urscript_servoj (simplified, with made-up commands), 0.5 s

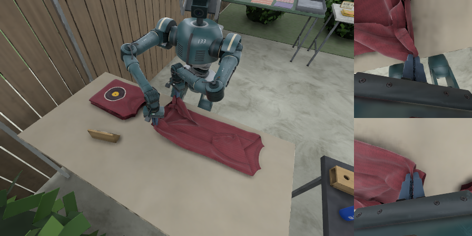R joints 90 11 -108 74 -84 73 -146, 508 -22 884, -1 0 -100, 47 -88 -1, 4. L joints 81 6 -102 122 75 -84 90, 233 -27 883, -1 1 -100, -46 -89 -1, 2. Torso joints 409. Base. Camera 991 367 1661, -57 -29 -77, -48 88 2
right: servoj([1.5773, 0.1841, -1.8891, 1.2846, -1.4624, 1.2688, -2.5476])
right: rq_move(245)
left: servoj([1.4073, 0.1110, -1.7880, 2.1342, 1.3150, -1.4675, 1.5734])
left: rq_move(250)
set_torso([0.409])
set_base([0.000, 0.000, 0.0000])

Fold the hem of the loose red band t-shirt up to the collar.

right: servoj([1.6460, 0.1316, -1.8340, 1.2493, -1.3986, 1.3522, -2.4158])
right: rq_move(253)
left: servoj([1.4515, 0.2224, -1.6525, 2.1817, 1.5207, -1.5176, 1.6099])
left: rq_move(254)
